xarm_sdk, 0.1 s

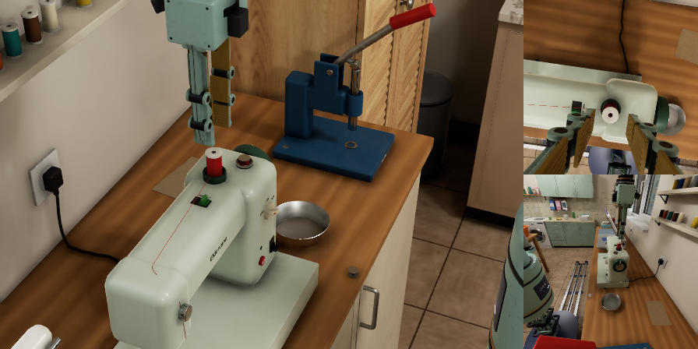R 630 142 392, -1 0 -100, 0 -100 0, 48. Base. Camera 70 1194 1165, 33 -73 -59, -91 -41 0
arm.set_servo_cartesian([630.0, 141.9, 392.3, -179.8, 0.3, 0.2])
arm.set_gripper_position(233)
base.move(0.0, 0.0, 0.0)

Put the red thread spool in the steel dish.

arm.set_servo_cartesian([630.0, 141.9, 393.3, -180.0, 0.0, 0.2])
